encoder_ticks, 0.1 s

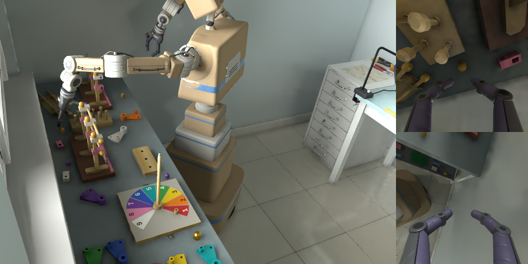R joints 133 6 -113 112 -65 9 -143, 420 -99 181, 37 -1 -93, 85 -40 34, 35, tips 0 -27 146, 0 25 146. L joints 110 57 -123 66 -61 4 41, 494 575 62, 27 15 -95, -49 87 0, 32, tips 0 25 146, 0 -24 147. Torso joints 378. Base. Camera -584 1604 1051, 29 -76 -58, -90 -42 9
3563,2118,764,3318,1312,2150,425,35,0,-27,146,0,25,146,3297,2693,643,2800,1356,2098,2510,32,0,25,146,0,-24,147,378,0,0,2048

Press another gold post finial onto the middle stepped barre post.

3563,2118,764,3318,1312,2150,425,35,0,-27,146,0,26,146,3290,2693,644,2800,1363,2096,2512,32,0,25,147,0,-24,147,378,0,0,2048
